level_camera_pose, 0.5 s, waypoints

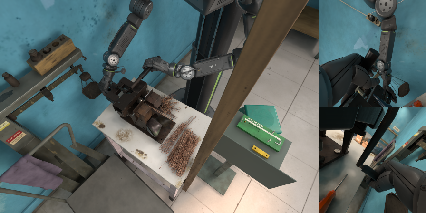R -291 895 596, 9 98 -15, -57 -7 -82, 0, tips 10 39 102, 20 38 104, 2 42 106, -10 38 102, -23 40 92. L -72 723 638, -78 62 12, 56 76 -33, 15, tips 13 -26 104, 18 -57 106, 3 -51 105, -11 -52 102, -23 -65 92. Base. Camera 925, -2 87 50, 100 2 0
R427724399509598485443493418000t500500500i500500500m500500500r500500500l500500500 L482681410422562512556576467015t500500500i500500500m500500500r500500500l500500500 B500500500

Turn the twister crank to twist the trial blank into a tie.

R427724399510598485443493418000t504525486i497488494m502491495r501497498 L479664407424558530558581491008t500496499i500503500m500505499r500506500l500500499
